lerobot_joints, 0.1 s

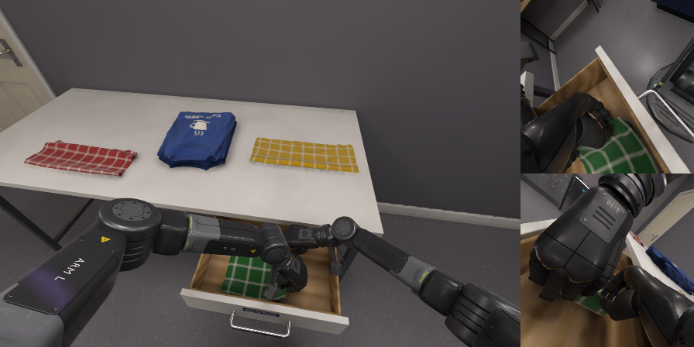R joints 29 33 -55 71 102 -41 -78, 437 -109 755, 8 27 -96, 27 92 28, 0, tips 16 43 122, 21 58 125, 4 57 125, -13 53 122, -27 54 110. L joints 65 2 -114 74 -101 42 157, 334 -88 756, 5 27 -96, 17 95 28, 1, tips 16 -42 122, 21 -57 124, 4 -58 125, -13 -55 122, -28 -56 109. Torso joints 390. Base. Head -3 45. Camera 74 -6 1485, 71 -4 -70, -5 -100 0
{"right_j1.pos": 29.4, "right_j2.pos": 33.3, "right_j3.pos": -55.2, "right_j4.pos": 71.4, "right_j5.pos": 101.9, "right_j6.pos": -41.5, "right_j7.pos": -77.8, "right_grip.pos": 0, "right_thumb_x.pos": 16.2, "right_thumb_y.pos": 42.6, "right_thumb_z.pos": 122.4, "right_index_x.pos": 20.8, "right_index_y.pos": 58.1, "right_index_z.pos": 125.4, "right_middle_x.pos": 3.8, "right_middle_y.pos": 57.0, "right_middle_z.pos": 125.1, "right_ring_x.pos": -12.8, "right_ring_y.pos": 52.5, "right_ring_z.pos": 121.9, "right_little_x.pos": -27.5, "right_little_y.pos": 53.6, "right_little_z.pos": 109.6, "left_j1.pos": 64.7, "left_j2.pos": 1.6, "left_j3.pos": -113.6, "left_j4.pos": 73.6, "left_j5.pos": -101.2, "left_j6.pos": 41.6, "left_j7.pos": 156.7, "left_grip.pos": 1, "left_thumb_x.pos": 16.2, "left_thumb_y.pos": -42.0, "left_thumb_z.pos": 121.8, "left_index_x.pos": 20.7, "left_index_y.pos": -57.5, "left_index_z.pos": 124.3, "left_middle_x.pos": 4.5, "left_middle_y.pos": -57.8, "left_middle_z.pos": 124.5, "left_ring_x.pos": -12.8, "left_ring_y.pos": -54.7, "left_ring_z.pos": 121.9, "left_little_x.pos": -27.9, "left_little_y.pos": -56.3, "left_little_z.pos": 109.3, "t1.pos": 389.9, "forward.pos": 0.0, "left.pos": 0.0, "turn_left.pos": 0.0, "pan.pos": -2.9, "tilt.pos": 44.7}

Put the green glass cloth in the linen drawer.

{"right_j1.pos": 28.4, "right_j2.pos": 32.7, "right_j3.pos": -54.0, "right_j4.pos": 68.9, "right_j5.pos": 103.3, "right_j6.pos": -42.3, "right_j7.pos": -81.4, "right_grip.pos": 0, "right_thumb_x.pos": 16.2, "right_thumb_y.pos": 52.3, "right_thumb_z.pos": 118.5, "right_index_x.pos": 20.4, "right_index_y.pos": 49.1, "right_index_z.pos": 122.2, "right_middle_x.pos": 4.1, "right_middle_y.pos": 52.4, "right_middle_z.pos": 123.0, "right_ring_x.pos": -12.5, "right_ring_y.pos": 52.7, "right_ring_z.pos": 121.2, "right_little_x.pos": -27.4, "right_little_y.pos": 53.6, "right_little_z.pos": 109.6, "left_j1.pos": 63.0, "left_j2.pos": -0.2, "left_j3.pos": -113.8, "left_j4.pos": 70.7, "left_j5.pos": -101.4, "left_j6.pos": 40.9, "left_j7.pos": 156.0, "left_grip.pos": 0, "left_thumb_x.pos": 16.2, "left_thumb_y.pos": -49.8, "left_thumb_z.pos": 118.8, "left_index_x.pos": 20.3, "left_index_y.pos": -51.9, "left_index_z.pos": 122.2, "left_middle_x.pos": 4.6, "left_middle_y.pos": -55.5, "left_middle_z.pos": 123.5, "left_ring_x.pos": -12.4, "left_ring_y.pos": -54.6, "left_ring_z.pos": 121.9, "left_little_x.pos": -27.9, "left_little_y.pos": -56.9, "left_little_z.pos": 109.3, "t1.pos": 390.0, "forward.pos": 0.0, "left.pos": 0.0, "turn_left.pos": 0.0, "pan.pos": -2.9, "tilt.pos": 44.8}
